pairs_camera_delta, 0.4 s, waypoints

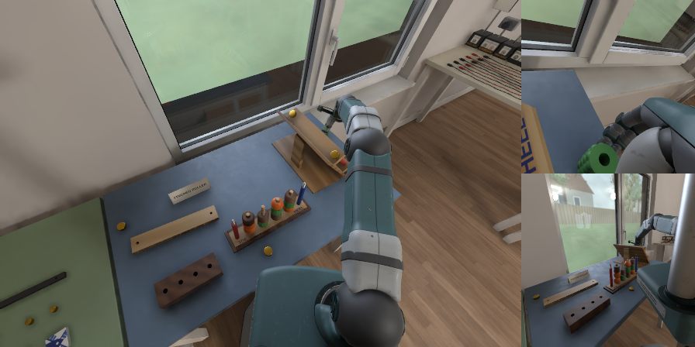R 316 -210 1037, -21 60 77, 45 -64 62, 31, tips 15 24 124, 24 71 125, 6 69 125. Base. Camera 1530, 0 -59 -81

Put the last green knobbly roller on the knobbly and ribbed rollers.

position x=+0 y=-32 z=-45 rotation rx=+0.0 ry=+0.1 rz=+0.0 grip=-15 thumb thumb_x=+1 thumb_y=+18 thumb_z=-4 index index_x=-1 index_y=-10 index_z=-2 middle middle_x=+0 middle_y=-10 middle_z=-3 | base forward=+0 left=+0 turn_left=+0.0
